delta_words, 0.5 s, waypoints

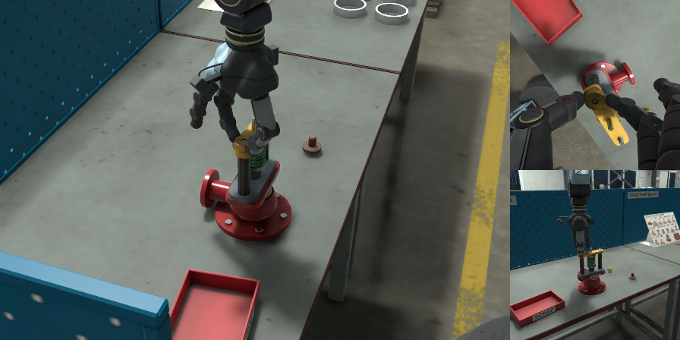R -11 663 955, -1 100 0, -63 -1 78, 29, tips 0 -27 175, 30 95 176, 0 25 178, -30 95 176. Camera 881, 1 61 79, 100 -1 0

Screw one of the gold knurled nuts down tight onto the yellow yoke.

R up 43 away 23 ccw 2 open 11t500495500i500520489m500504500r500519489
